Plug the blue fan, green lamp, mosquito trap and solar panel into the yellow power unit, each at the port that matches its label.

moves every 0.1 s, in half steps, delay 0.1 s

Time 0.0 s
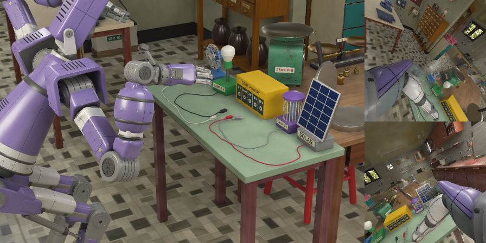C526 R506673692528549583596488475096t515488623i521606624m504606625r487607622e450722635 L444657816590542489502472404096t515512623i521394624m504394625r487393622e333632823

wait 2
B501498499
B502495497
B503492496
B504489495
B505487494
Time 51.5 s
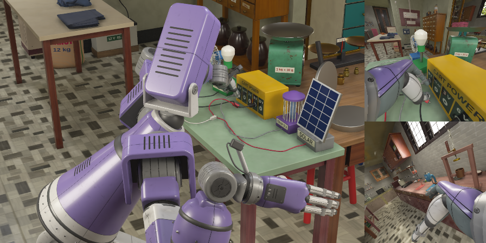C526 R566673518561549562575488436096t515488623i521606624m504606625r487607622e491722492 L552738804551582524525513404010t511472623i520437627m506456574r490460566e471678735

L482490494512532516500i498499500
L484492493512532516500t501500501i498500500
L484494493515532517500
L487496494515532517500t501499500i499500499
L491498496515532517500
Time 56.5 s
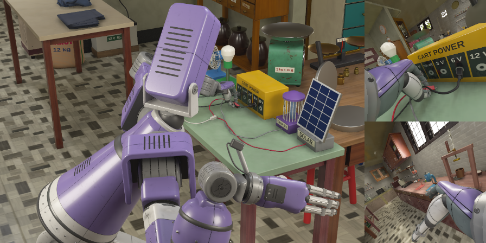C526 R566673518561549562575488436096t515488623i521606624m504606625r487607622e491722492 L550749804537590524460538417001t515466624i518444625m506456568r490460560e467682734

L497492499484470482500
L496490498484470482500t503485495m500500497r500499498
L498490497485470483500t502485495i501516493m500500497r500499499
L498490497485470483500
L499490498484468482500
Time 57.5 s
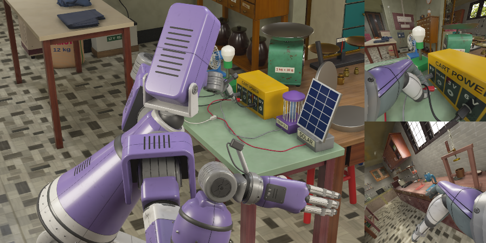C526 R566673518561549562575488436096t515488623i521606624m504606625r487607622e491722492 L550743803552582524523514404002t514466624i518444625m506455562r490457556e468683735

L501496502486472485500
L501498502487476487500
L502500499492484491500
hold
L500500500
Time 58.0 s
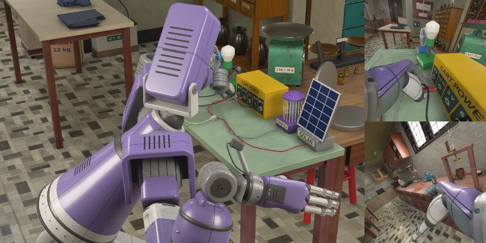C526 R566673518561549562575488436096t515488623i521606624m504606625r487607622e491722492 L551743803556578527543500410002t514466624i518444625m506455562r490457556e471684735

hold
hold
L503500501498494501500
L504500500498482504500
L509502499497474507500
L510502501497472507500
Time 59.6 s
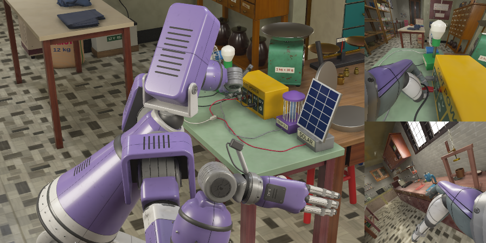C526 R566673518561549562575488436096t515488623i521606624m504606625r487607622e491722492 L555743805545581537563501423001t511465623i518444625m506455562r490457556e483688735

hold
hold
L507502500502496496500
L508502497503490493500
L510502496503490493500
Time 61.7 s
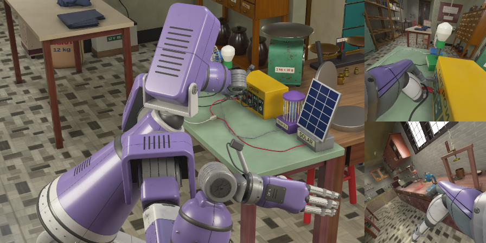C526 R566673518561549562575488436096t515488623i521606624m504606625r487607622e491722492 L555743805547576546571499429000t510464623i518444625m506455562r490457556e485689735

L502502499503496493500
L504500500
L510500501500496500500
L510500501
L512502500
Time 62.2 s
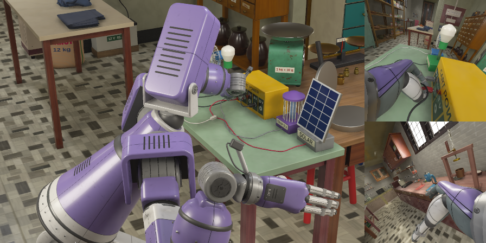C526 R566673518561549562575488436096t515488623i521606624m504606625r487607622e491722492 L555743805548573549573498432000t509464623i518444625m506455562r490457556e485689735

hold
L510502501
hold
hold
L512502500500496500500t507484495i501520492
L514502500500494500500t508483494i502521491
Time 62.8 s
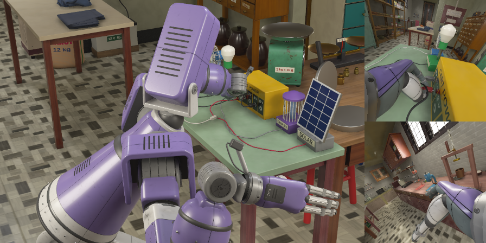C526 R566673518561549562575488436096t515488623i521606624m504606625r487607622e491722492 L556743805548573550574498432000t509464622i518444625m506455562r490457556e485689735

L516502499499494498500
L516502499499496498500i499522490
hold
hold
hold
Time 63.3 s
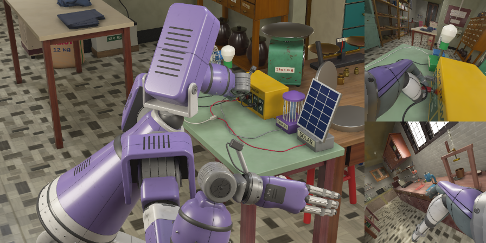C526 R565673518561549562575488436096t515488623i521606624m504606625r487607622e491722492 L557743805545573552577498436000t507462622i518443626m506455562r490457556e489691735

hold
L513502501
L513500501
hold
L513502501
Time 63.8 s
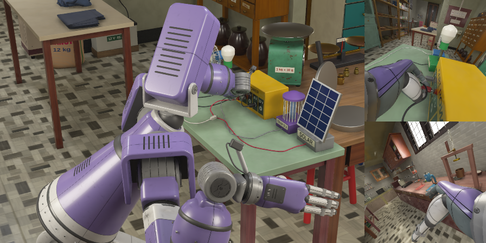C526 R565673518561549562575488436096t515488623i521606624m504606625r487607622e491722492 L557743805545573552577498436000t507461621i519443626m506455562r490457556e489691735

hold
hold
L507502500t510486496
L503500501t510491498i500516493m500501503r500501502
L501500502500510500500t509502502i498503498m500502507r500501505
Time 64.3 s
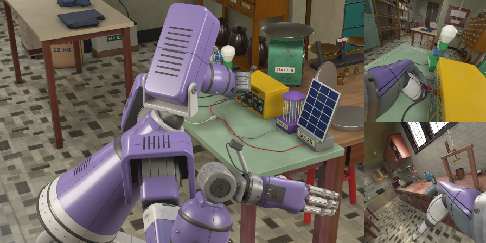C526 R565673518561549562575488436096t515488623i521606624m504606625r487607622e491722492 L557742805545573552577498436000t507461621i519443626m506455562r490457556e489691735

L501500502499520503500t508509503i497493500m500501507r500502509
L497502502499528506500t509509502i498491500m500500506r500502508
L492502503497534507500t506507501i498492500r500501505
L489500502495536508500t504505501i499496500m500500502
L489500502497534507500i499500500m500500502
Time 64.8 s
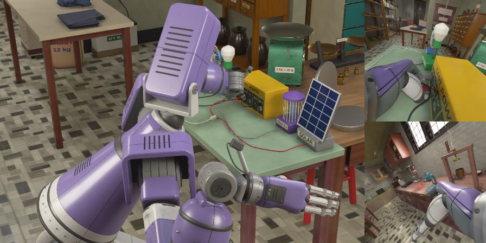C526 R566673518561549562575488436096t515488623i521606624m504606625r487607622e491722492 L556743806552575542563499423011t515471624i516435625m507456571r490460565e482688735

L492500503499530506500t499500500m500500502
L496500500498524504500t498498500i500501500m500500502
L498500501497514502500
L500500500498506501500t499499500
hold
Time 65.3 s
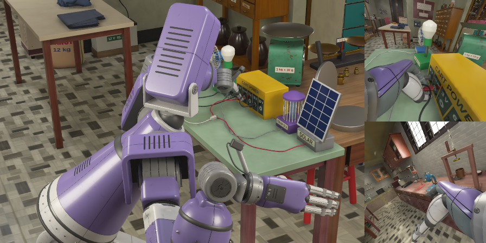C526 R566673518561549562575488436096t515488623i521606624m504606625r487607622e491722492 L555743805557578527543500410012t515472625i515435625m507457574r490460566e475685735

hold
L493502500502504499500e487502501
L486504500502508496500e478500499
L485504498501510494500e475494497
L487504499502510496500e480494498
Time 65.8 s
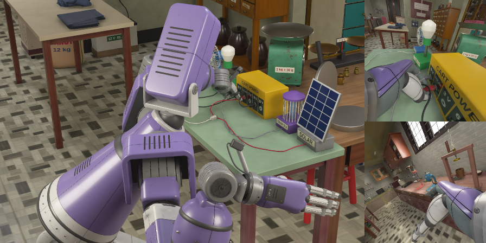C526 R566673518561549562575488436096t515488623i521606624m504606625r487607622e491722492 L554743805558577525540500408011t515472625i515435625m507457574r490460566e473685735

L493502497
L497500499
hold
hold
Lt500496500i500503500
Lt500494500i500505500
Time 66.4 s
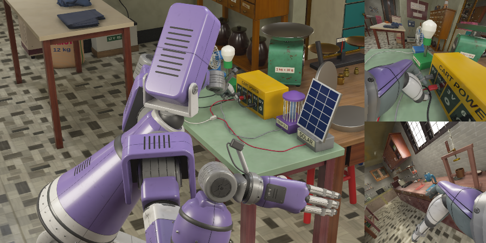C526 R566673518561549562575488436096t515488623i521606624m504606625r487607622e491722492 L552744805561576524536500407011t515472625i515435625m507457574r490460566e470684735

Lt500494500i500505500
Lt500494500i501506500
Lt500494500i501506500
Li501506500
Lt501491497i501508497
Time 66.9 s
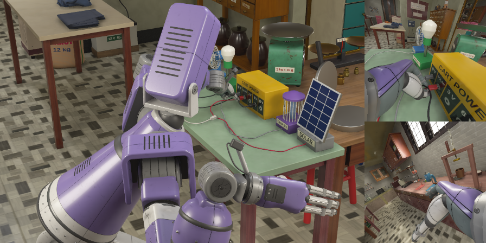C526 R566673518561549562575488436096t515488623i521606624m504606625r487607622e491722492 L552744805561576524536500407001t515465625i516441626m507457574r490460566e470684735

Lt502487496i502512496m500500497r500500497
Lt502489497
L505498497497492502500t502490497m500500497r500500497
L507496493496484505500t502489497i502511497m500500497r500499498
L510498494498476504500t502488496i502512496r500499498
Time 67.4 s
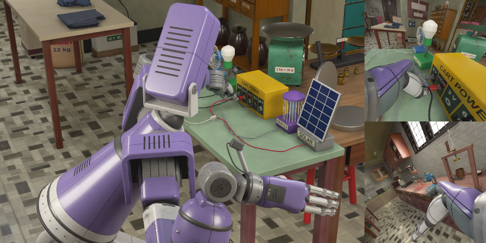C526 R566673518561549562575488436096t515488623i521606624m504606625r487607622e491722492 L551744805560577524538500407000t514461625i516444626m507456571r490460563e470684735

L514500496499474503500t502487496i502513496m500500498r500499498
L517500497500470500500t503486495i502514494m500500498
L517500497500470500500t503486495i502516494r500500498
L518502496500470500500t505485495i503517494
L520502497499472498500t505485494i503518493m500499498
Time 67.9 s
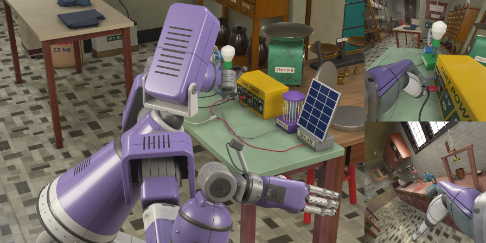C526 R566673518561549562575488436096t515488623i521606624m504606625r487607622e491722492 L552743804550578537560500420000t511459624i516444626m507456568r490458560e478687735

L522502498501474497500t506484494i503520492r500499499
L524502501502482499500t507484494i504522491
L524502501500496500500
L522502505499510498500t509484494i505524490m500500498r500500499
L520504506501516497500t509484493i505526489r500500498
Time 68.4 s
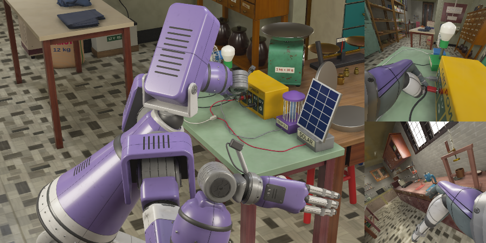C526 R565673518561549562575488436096t515488623i521606624m504606625r487607622e491722492 L554743804541579546574501433000t508454622i516442627m507455566r490458558e487689735

L519504504501516497500t509483493i505527488
hold
hold
hold
L522504498501502497500
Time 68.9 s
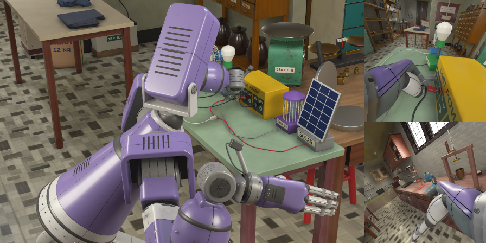C526 R565672518561549562575488436096t515488623i521606624m504606625r487607622e491722492 L554743805544579543569501427000t508454622i516442627m507455564r490458556e484689735

L522504493501498497500
L524504492
L525504494
L524504497499502498500
Lm500500499r500499499
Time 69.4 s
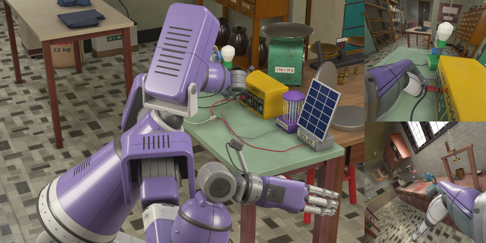C526 R565672518561549562575488436096t515488623i521606624m504606625r487607622e491722492 L554743804543578545571501429000t508454622i516441627m507455564r490458556e485689735

hold
hold
L523504495500502496500
L524502492500498496500
L526504493499496498500
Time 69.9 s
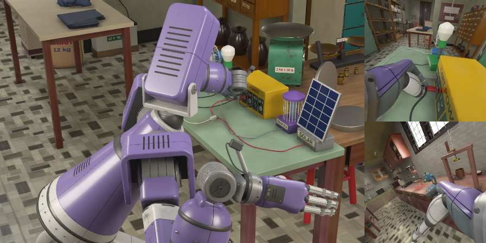C526 R565672518561549562575488436096t515488623i521606624m504606625r487607622e491722492 L554743804543578545572501431000t509454622i516442627m507455563r490457556e486689735

L525504494
L524504497499502498500t508488495i504523491
Lt508489496i504522492m500500501r500501501
Lt507491497i503519493
Lt506497500i501514496m500500502r500501502
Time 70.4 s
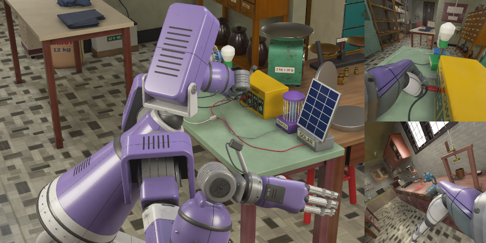C526 R565672518561549562575488436096t515488623i521606624m504606625r487607622e491722492 L555743803540579546575501434000t511454622i519440627m507455564r490457556e488690735

Lt505498500i500513496m500501503r500501503
L519506500501512497500
L517506501501520497500i502515496m500501503r500501503
L511506503499526498500
L505506504499530498500
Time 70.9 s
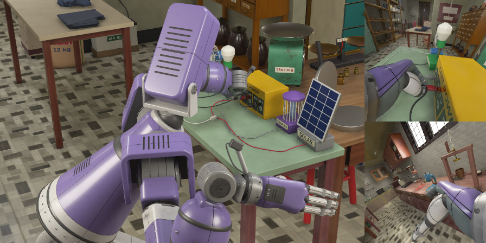C526 R565672518561549562575488436096t515488623i521606624m504606625r487607622e491722492 L555743803544578544570501428000t509454622i515440627m507457568r490459560e486689735

L501506506499534498500
L500506507499532498500
L500504507499528498500
L503504505499522498500
L504504502500514500500t504491497i502512496m500500501r500500501
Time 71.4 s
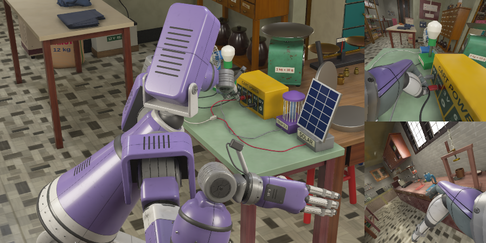C526 R566673518561549562575488435096t515488623i521606624m504606625r487607622e491722492 L553743804554578531549500413000t512460624i516444627m507457568r490459561e476685735

Lt503489497i502513496
Lt503488496i502514495
Lt503487496i502515495m500500499r500500499
Lt504486495i503515494
Lt503491497i502509496m499500500r499500500
Lt502502499i500500498m499500504r500501503
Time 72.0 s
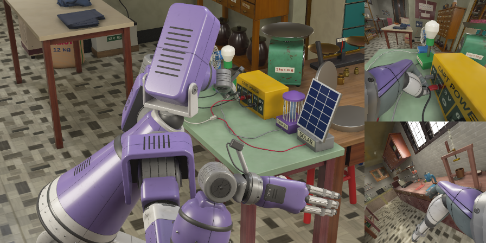C526 R566673518561549562575488436096t515488623i521606624m504606625r487607622e491722492 L553743804555578529546500411000t513460625i516445626m507457568r490459561e474685735

Lt502509500i499493499m500500506r500501505
Lt502510500i499492500m500500502
Lt502509500i499492500m500500502
Lt501504500
Lt500501500i500499500
